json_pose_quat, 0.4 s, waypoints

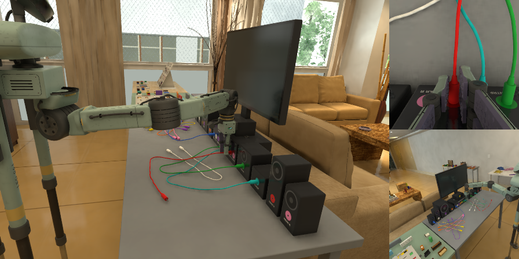R 861 88 57, 4 0 -100, -1 100 0, 12. Base. Camera 478 -856 487, 23 92 -32, 97 -23 4
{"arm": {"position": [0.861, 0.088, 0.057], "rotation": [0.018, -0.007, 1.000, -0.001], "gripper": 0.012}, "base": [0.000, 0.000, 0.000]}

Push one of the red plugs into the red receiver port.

{"arm": {"rotation": [0.027, -0.007, 1.000, 0.001], "gripper": 0.026}, "base": [0.001, 0.000, 0.000]}
